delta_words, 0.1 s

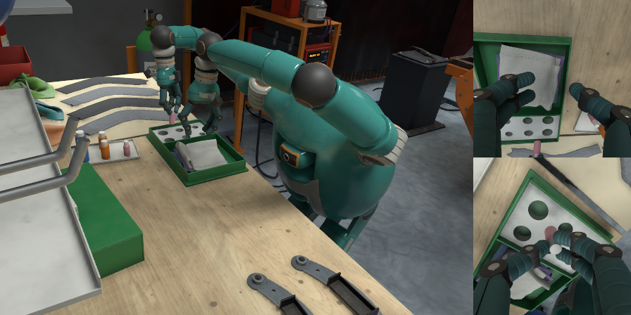R -178 544 1208, 11 99 -4, 34 0 94, 4, tips 0 -11 144, 12 9 146, -12 11 146. L -70 500 988, -10 99 0, -86 -9 -51, 39, tips 0 29 145, 12 -28 146, -12 -28 146. Base. Camera 654, 4 51 86, 100 -7 0

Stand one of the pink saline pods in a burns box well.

R right 27 down 2 away 15 tipaway 0 close 4t500505498i500497498m500495498 L right 0 tipaway 0 close 1t500499500i500501500m500500500
